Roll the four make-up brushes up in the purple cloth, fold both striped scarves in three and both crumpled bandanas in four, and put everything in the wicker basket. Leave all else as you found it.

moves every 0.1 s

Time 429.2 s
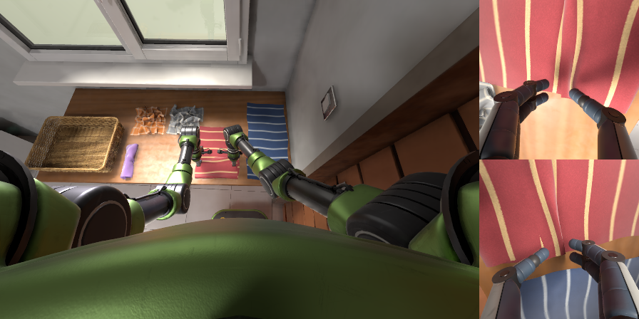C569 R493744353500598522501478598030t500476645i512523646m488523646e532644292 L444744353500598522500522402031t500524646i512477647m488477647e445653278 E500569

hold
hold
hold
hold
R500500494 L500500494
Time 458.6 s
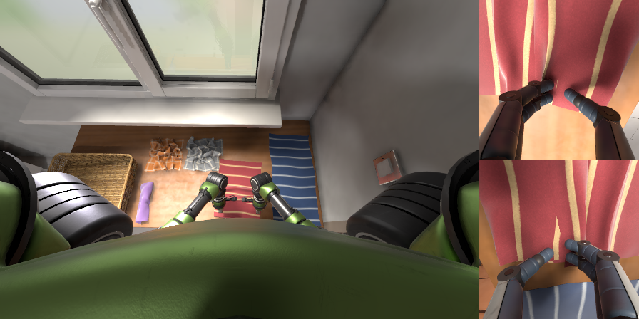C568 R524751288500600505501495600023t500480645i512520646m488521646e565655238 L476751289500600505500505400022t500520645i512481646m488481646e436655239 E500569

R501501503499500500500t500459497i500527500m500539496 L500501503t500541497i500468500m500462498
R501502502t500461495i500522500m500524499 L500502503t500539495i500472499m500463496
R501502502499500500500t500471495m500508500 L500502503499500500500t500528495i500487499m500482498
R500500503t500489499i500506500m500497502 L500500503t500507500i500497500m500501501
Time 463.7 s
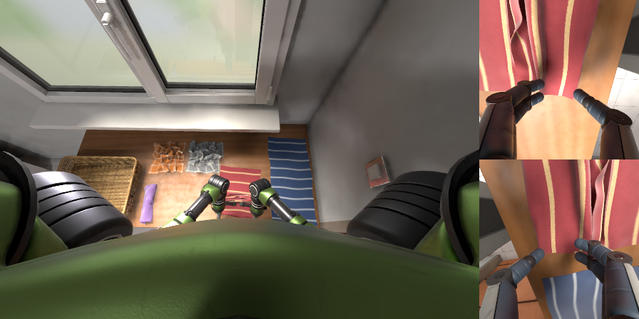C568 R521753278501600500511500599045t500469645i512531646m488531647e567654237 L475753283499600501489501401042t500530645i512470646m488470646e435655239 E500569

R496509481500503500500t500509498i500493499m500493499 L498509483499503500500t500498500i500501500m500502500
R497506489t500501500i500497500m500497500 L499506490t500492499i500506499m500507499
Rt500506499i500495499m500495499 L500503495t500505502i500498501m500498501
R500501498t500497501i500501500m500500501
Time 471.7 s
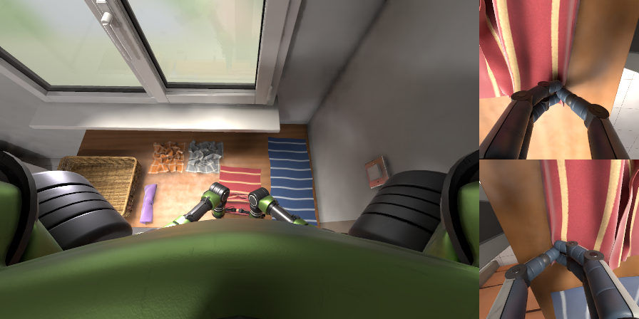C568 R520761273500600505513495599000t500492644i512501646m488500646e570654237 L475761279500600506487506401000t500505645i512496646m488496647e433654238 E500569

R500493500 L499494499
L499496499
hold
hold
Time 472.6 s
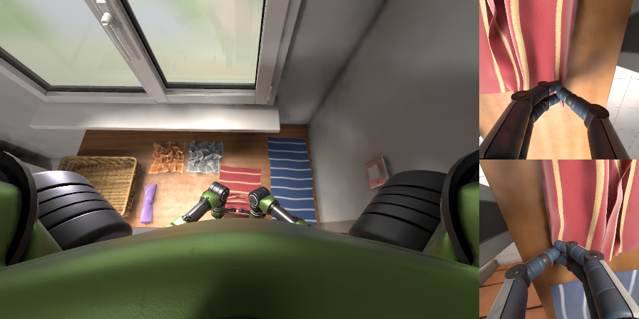C569 R520756273500600506512494599000t500492644i512501646m488500646e572653235 L475756279500600506487506401000t500505645i512496646m488496647e431654236 E500569

R500471501503498500500 L499471496503497499500
R500469500504497500500 L499469496504497500500
R500468500505497500500 L499468495504497500500
R500467500505497499500 L500468496505497500500
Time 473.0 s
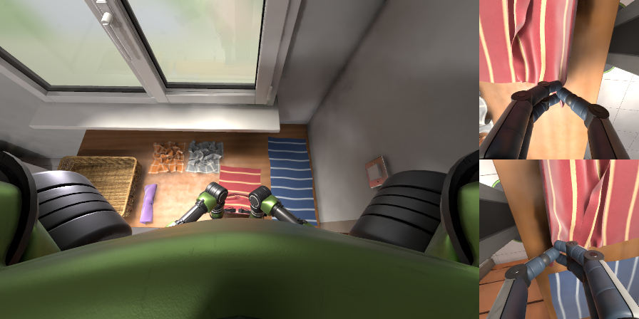C568 R520746274500599510509490599000t500492644i512501646m488500646e577651232 L474746278500599510491510401000t500505645i512496646m488496647e425651231 E500569

R500467500505497499500 L500467496505497500500
R500467500506497499500 L500467496506498500500
R500467500506497499500 L499467496506498499500
R500467500506497500500 L500467496506498499500
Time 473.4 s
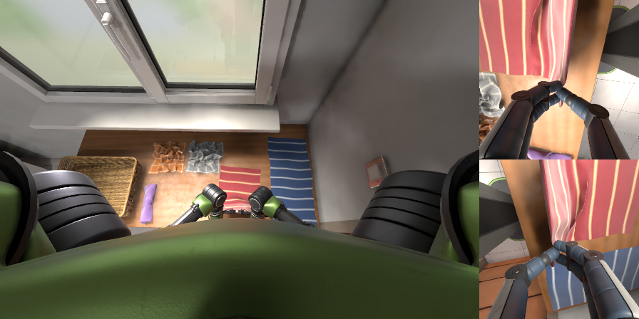C568 R520736274500599516506484599000t500492644i512501646m488500646e583649230 L474736277500599516494516401000t500505645i512496646m488496647e418649227 E500569

R501467500505498500500 L499467496505497499500
R501467500504498499500 L500467497504497500500
R500468500504498499500 L500468497504498500500
R500471500504498499500 L500471497504498500500
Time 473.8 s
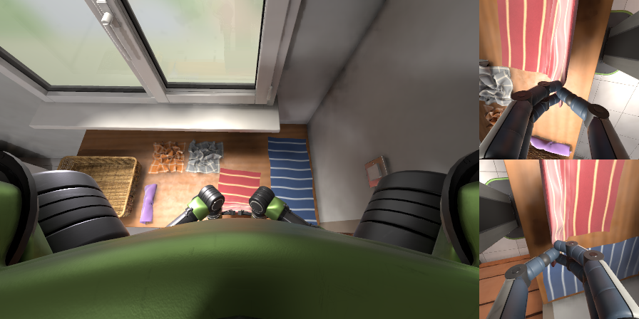C568 R520723275500597522503478597000t500492644i512501646m488500646e588647229 L474723276500598522497522403000t500505645i512496646m488496647e412646224 E500569

R500476500 L500476498
R500482500503499500500 L499482498502499499500
R500489500 L499489499
L500495499501500500500
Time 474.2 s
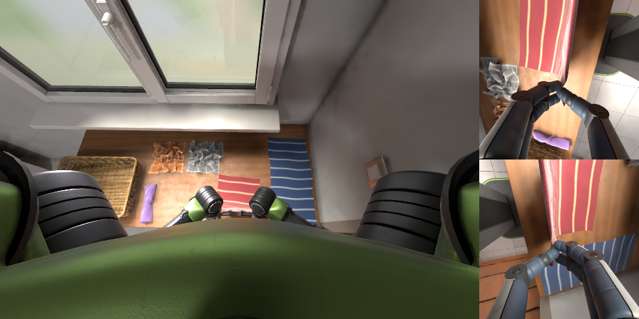C568 R519716275500597526502474597000t500492644i512501646m488500646e590646229 L474716275501597525499525403000t500505645i512496646m488496647e409644223 E500569

hold
R501500500
hold
hold
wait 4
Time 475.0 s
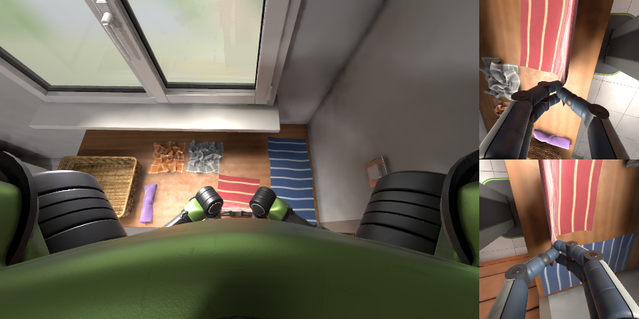C568 R520716275500597526501474597000t500492644i512501646m488500646e590646229 L474716275500597526499526403000t500505645i512496646m488496647e409644224 E500569

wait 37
R500500502 L500500504
R501500504 L500500509
R501500507500501500500 L501501516500501500500
R502501509500502500500 L501501521500502501500
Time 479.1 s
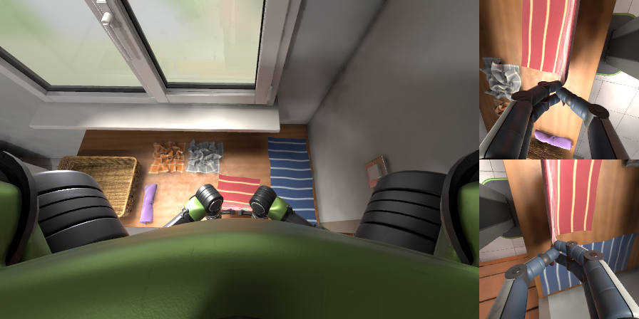C568 R520716276500597526502474597000t500492644i512501646m488500646e589646229 L475716278501597525498525403000t500505645i512496646m488496647e411645223 E500569

R502502512500503500500 L501502524500503501500
R502504515 L501504525
R501509517499502501500 L501509524500502501500
R501514518 L501514523499502501500
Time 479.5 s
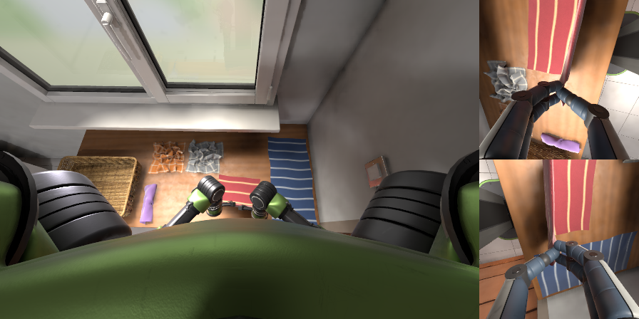C568 R520717281500597526505474597000t500492644i512501646m488500646e585648227 L475717286501597525496525403000t500505645i512496646m488496647e419648224 E500569

R501518518499502500500 L500518521
R501521519499501500500 L500521520499501500500
R501521520498501500500 L501521520498501500500
R502521520497501500500 L501521520497502501500
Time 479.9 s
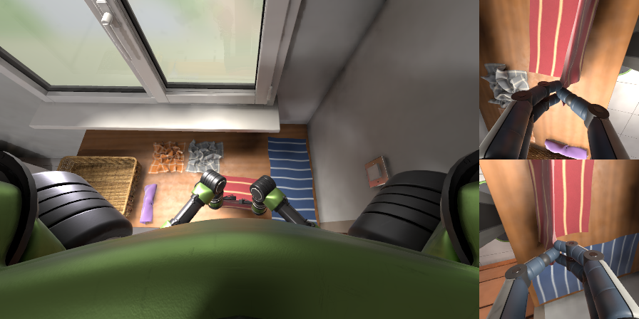C568 R520724287500597524506476597000t500492644i512501646m488500646e578650228 L475724293501597523494523403000t500505645i512496646m488496647e426651228 E500569

R502520520497501500500 L501520520497502501500
R502520520497501500500 L501519520497501501500
R501520520497502500500 L501519520497501500500
R501519519497502500500 L501519520497501500500
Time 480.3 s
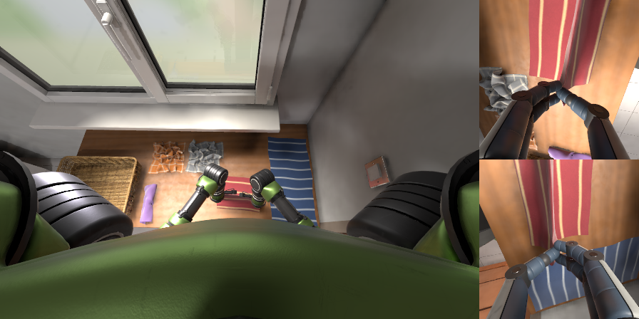C568 R521731294500598520508480598000t500492644i512501646m488500646e570653232 L476731300500598519492519402000t500505645i512496646m488496647e433654234 E500569

R501518519497501500500 L501519519497501500500
R502517517497501500500 L501517518498501500500
R502514514 L500514514498501501500
R501511511499501500500 L500510510
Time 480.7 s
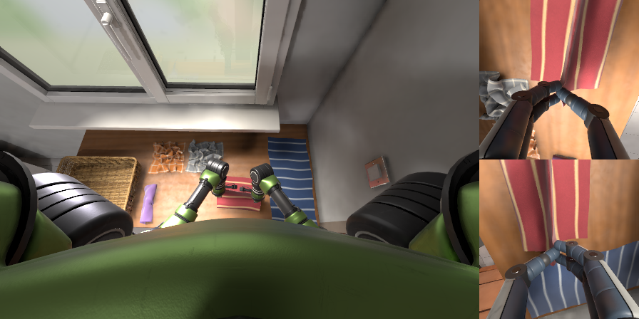C569 R521737300500599516509484598000t500492644i512501646m488500646e565655237 L476737306501599516491516402000t500505645i512496646m488496647e438655241 E500569

L500506505
hold
R501500499500500500500
hold
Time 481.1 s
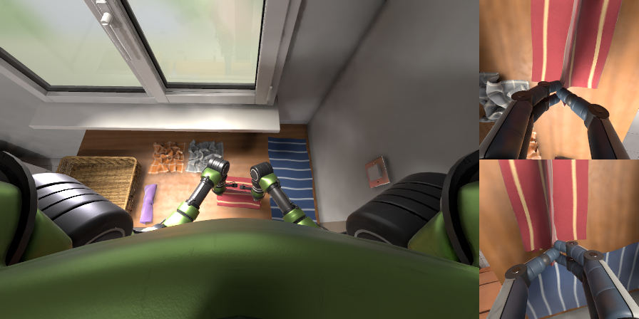C569 R521739301500599516510484598000t500492644i512501646m488500646e563655238 L476739307500599516490515402000t500505645i512496646m488496647e439656243 E500569

hold
R500500499
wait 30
L500500500
R501502502499500500500 L500502503499501500500
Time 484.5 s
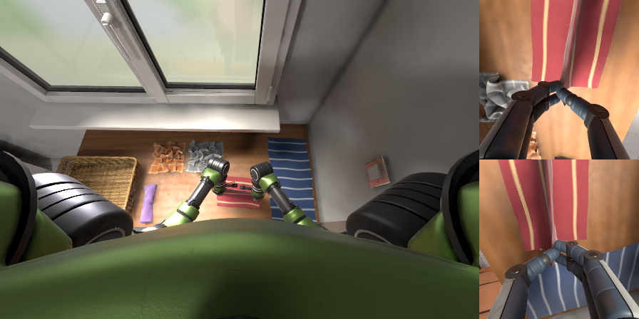C569 R521739301500599516510484598000t500492644i512501646m488500646e563655238 L476739307500599516490516402000t500505645i512496646m488496647e439656243 E500569

R501505505 L500505506
R501509510498500500500 L500509510498501500500
R501512515497501500500 L500513514497500500500
R501515518497501500500 L500516517496500500500
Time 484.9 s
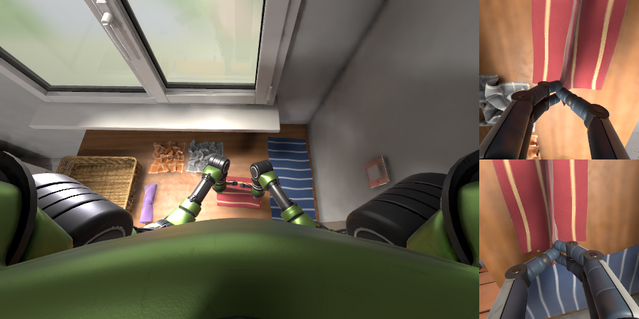C568 R522741304500599513510487599000t500492644i512501646m488500646e561656242 L476742311500599513489513401000t500505645i512496646m488496647e442656247 E500569

R501517519496501500500 L500517519496501500500
R501518519496500500500 L501517519496501500500
R501517520496501500500 L501517519496501500500
R501517520496501500500 L501517519496501500500
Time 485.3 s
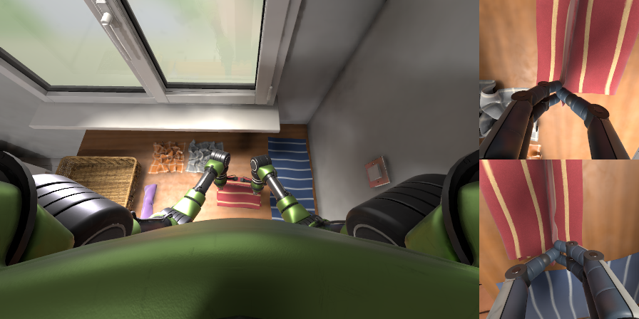C569 R522748311500600509511492599000t500492644i512501646m488500646e556656251 L477748317501600508489508401000t500505645i512496646m488496647e446656257 E500569

R501517520497501500500 L500517519497500501500
R501517520497500500500 L500517520497500501500
R501517520497500500500 L500517520496500500500
R501516520496500500500 L501516519496500500500
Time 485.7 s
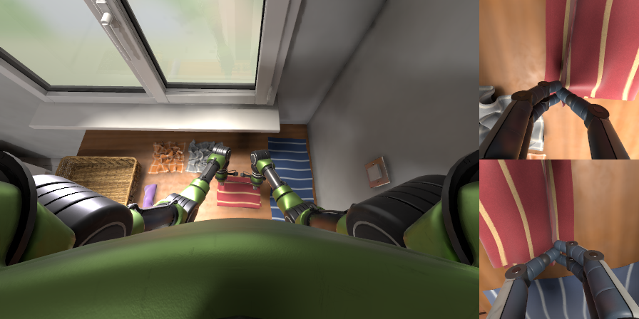C569 R522754318500600504512496599000t500492644i512501646m488500646e551656262 L477754324500600504488504401000t500505645i512496646m488496647e451655269 E500569

R501515518496500500500 L501515517497500500500
R501511515 L500512514498500500500
R501508510498500500500 L500508510498500500500
R501504505 L500504506
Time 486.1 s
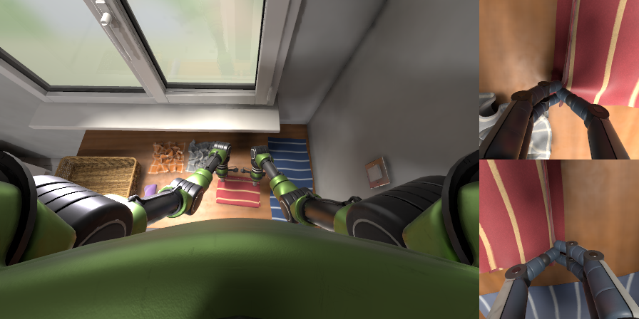C569 R522758323500600500512500599000t500492644i512501646m488500646e548654273 L477759328500600500488500401000t500505645i512496646m488496647e455652280 E500569

L500501502
R500500500
hold
hold
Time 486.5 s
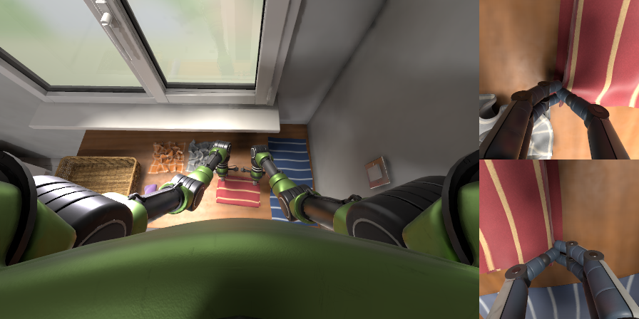C569 R522759324500600500512500599000t500492644i512501646m488500646e547653275 L477759330500600500489500401000t500505645i512496646m488496647e456651283 E500569

hold
R501500502t500516492i500489494m500490494 L500500503t500482490i500513493m500514492
R501500505t500501498i500505499m500506499 L500500505t500499497i500498498m500498498
R501500507t500483501i500520500m500524501 L500500507t500519500i500483500m500481500
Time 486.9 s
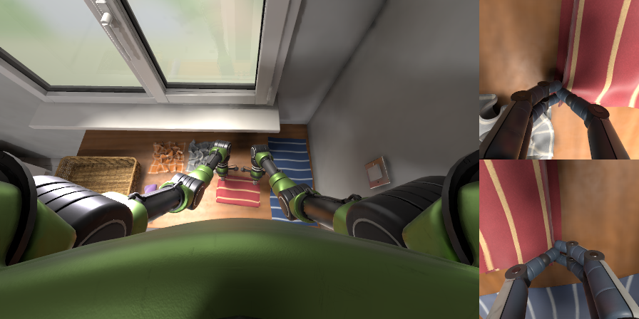C569 R522759325500600500512500599000t500492644i512502646m488501645e547653276 L477759330500600500489500401000t500505645i512495646m488495647e456650284 E500569

R501500508t500477501i500525500m500528501 L500500508t500521501i500476501m500481500
R501500509501500500500t500478502i500525501m500525501 L501499509t500525501i500476501m500477500
R501499509t500489500i500515500m500513500 L501499509501500500500t500514500i500487500m500487500
R501499508t500496500i500507500 L502499508t500506500
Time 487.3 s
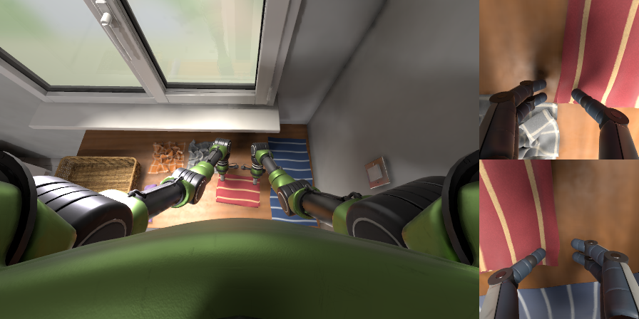C569 R523759328500600500512500599042t500469645i512528646m488529647e547652279 L478759333500600500489500401041t500530645i512471647m488472646e457649288 E500569

R501499508501500500500i500502500m500501500 L502499507502500500500
R501499507502500500500 L502499506
R502498505 L501498505502500500500
R502495504502500500500 L502495505502500500500
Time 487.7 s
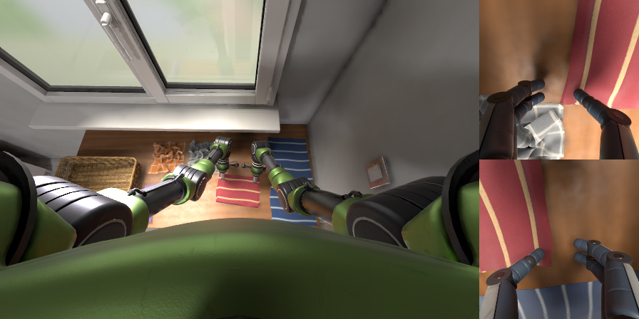C569 R523759330500600502512498599044t500469645i512530646m488530646e546652280 L478759336500600502489502401044t500531646i512470646m488470646e458648290 E500569

R503493503502500500500 L503493504502500500500
R503491502502500500500 L503491502502501500500
R504490502503500500500 L503490501502500500500
R504491501 L503491500503500500500
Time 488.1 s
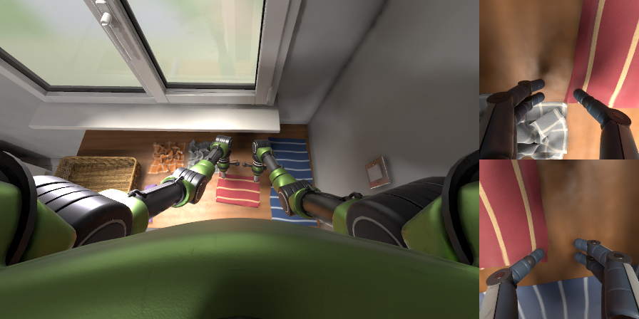C569 R524757332500600504512496599044t500469645i512530646m488530646e547653278 L479757337500600504488504401044t500531646i512470646m488470646e457649287 E500569

R504492499503499499500 L504491500503500500500
R503492499503499499500 L503492499503500500500
R503492498503499500500 L503492499503499500500
R504492498503500500500 L503492498503499500500
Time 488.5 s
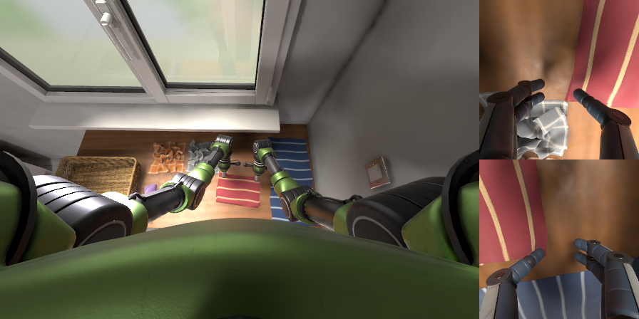C569 R526754332500600507511493599044t500469645i512530646m488530646e549654273 L480754338500600507489507401044t500531646i512470646m488470646e456651283 E500569

R504492499503500500500 L504492498503499500500
R505492498503499500500 L504492498503500500500
R504492498503499500500 L504492497503500500500
R504492497503499500500 L503492497503500500500
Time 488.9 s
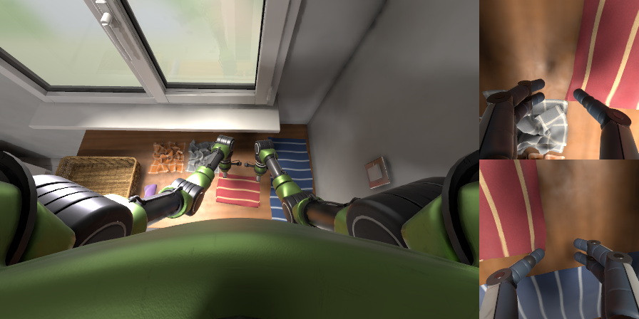C569 R527751332500599511510489599044t500469645i512530646m488530646e550655269 L482752337500599511489511401044t500531646i512470646m488470646e455652279 E500569

R504493497503500500500 L503492497503499499500
R503495498
hold
L501499499501500500500
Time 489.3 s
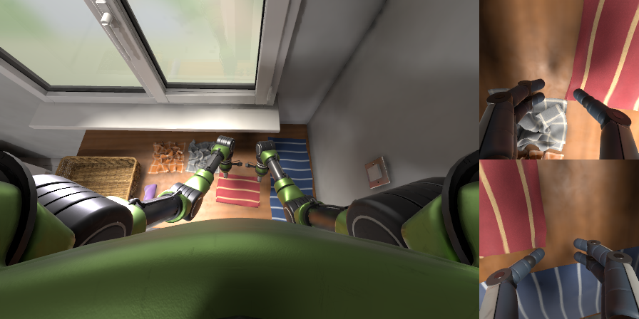C569 R528750331500599513510487599044t500469645i512530646m488530646e551655266 L482750337501599513490513401044t500531646i512470646m488470646e454653276 E500569

hold
hold
hold
B500498495
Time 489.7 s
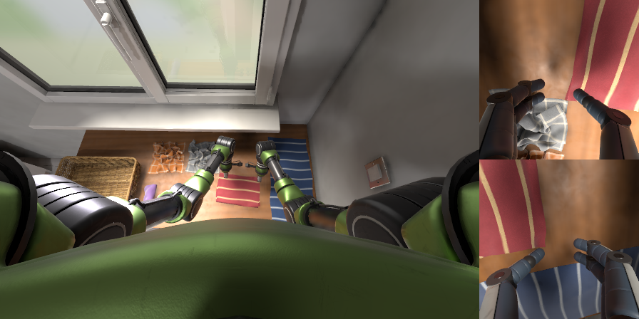C569 R528750331500599513510487599044t500469645i512530646m488530646e551655266 L483750337500599514490514401044t500531646i512470646m488470646e454653275 E500569

B501491481
B501483463
L503499500 B501477452
B501476450
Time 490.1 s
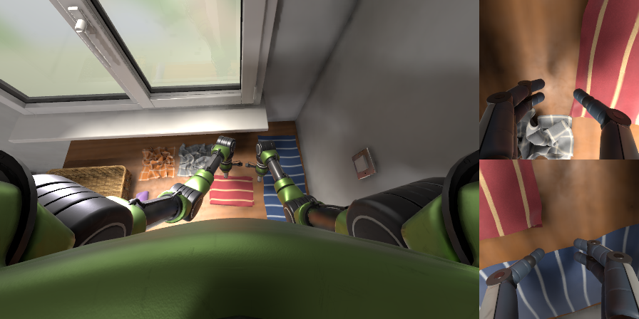C569 R530750331500599513510487599044t500469645i512530646m488530646e553655266 L484750337501599514490514401044t500531646i512470646m488470646e456653275 E500569

B501479457
B501487473
hold
hold
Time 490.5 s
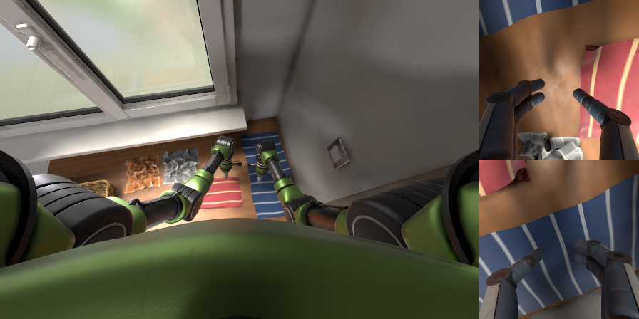C569 R526750331499599513510487599044t500469645i512530646m488530646e548655265 L480749337500599514490514401044t500531646i512470646m488470646e450653275 E500569

hold
hold
hold
R504500499
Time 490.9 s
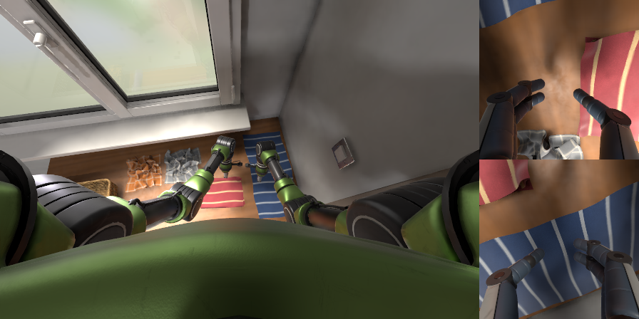C569 R529750331500599513510487599044t500469645i512530646m488530646e553655266 L483750337501599514490514401044t500531646i512470646m488470646e456653275 E500569

hold
hold
hold
hold
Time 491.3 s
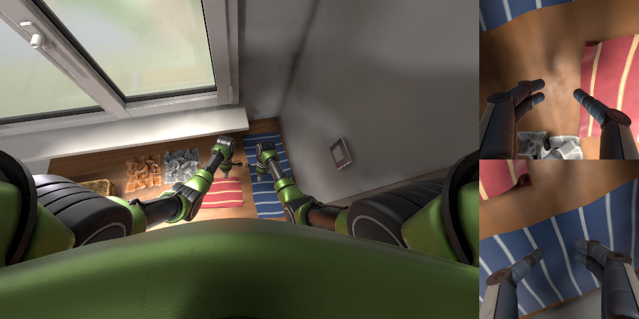C569 R528750331500599513510487599044t500469645i512530646m488530646e551655266 L482750337500599514490514401044t500531646i512470646m488470646e454653275 E500569

hold
hold
hold
R505499498500499500500 L505499497500499500500
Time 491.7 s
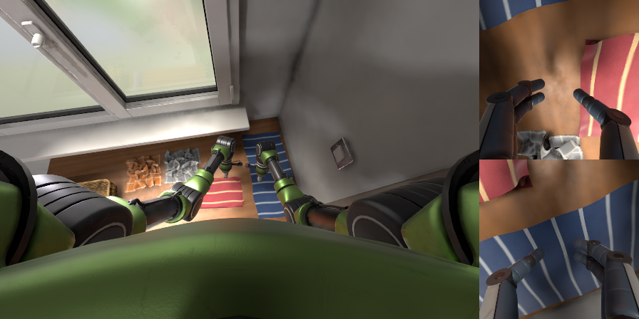C569 R528750331500599513510487599044t500469645i512530646m488530646e551655266 L483750337500599514490514401044t500531646i512470646m488470646e454653275 E500569

R510499497500497499500 L510499494
R517500494499494499500 L517500490499497499500
R523500493499492498500 L523500486499496499500
R528500491498490498500 L528500484498495499500
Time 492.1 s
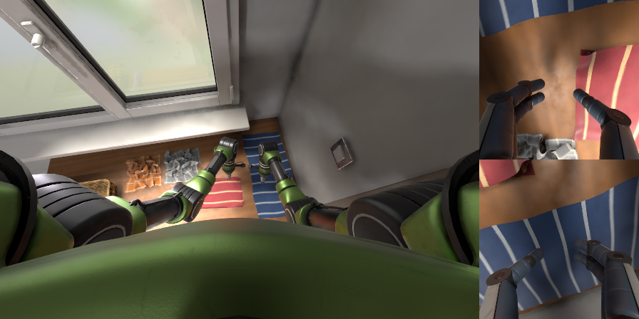C569 R533750330500599513504487599044t500469645i512530646m488530646e552656264 L488750334500599513493513401044t500531646i512470646m488470646e455653275 E500569

R531500491498490498500 L532500482498495499500
R532501490498489498500 L533500482498495498500
R532501490498489498500 L533500481498495498500
R531501490498489497500 L532501481498495498500
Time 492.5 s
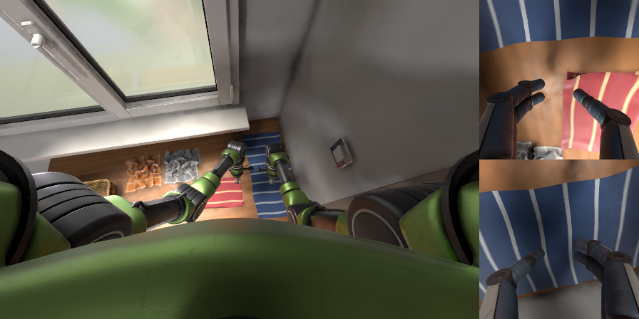C569 R544750327500599510492490599044t500469645i512530646m488530646e553656261 L498750328501599511499511401044t500531646i512470646m488470646e458653274 E500569

R531501490498489497500 L532501481498494498500
R530502490498490497500 L532501481497494498500
R530502489497491497500 L532502481497495497500
R530503489497492496500 L532503481497495497500
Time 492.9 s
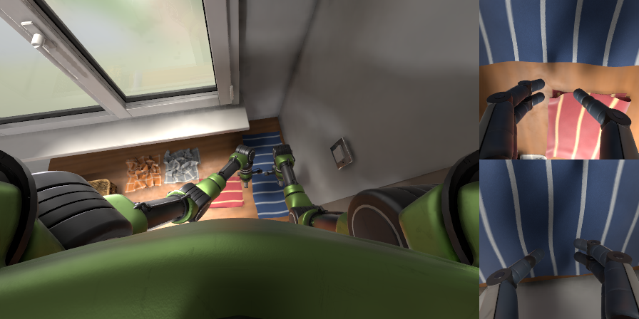C569 R554751324502600508479493598044t500469645i512530646m488530646e554656259 L510751322502600508506508400044t500531646i512470646m488470646e461652275 E500569

R529504489497492496500 L531504481497495497500
R528505489497492496500 L530504482497495497500
R525505490497492497500 L527505482497496497500
R520504492497494497500 L522505485497497497500
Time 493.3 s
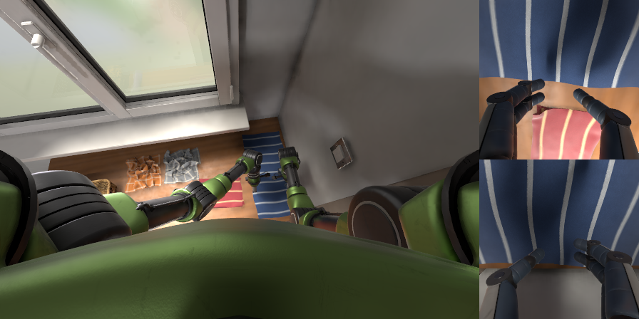C569 R563752321505600505471497596044t500469645i512530646m488530646e555656258 L519752317504600505511505401044t500531646i512470646m488470646e466651276 E500569

R515503494498495498500 L517503489498497498500
L509501493
L504500496
hold
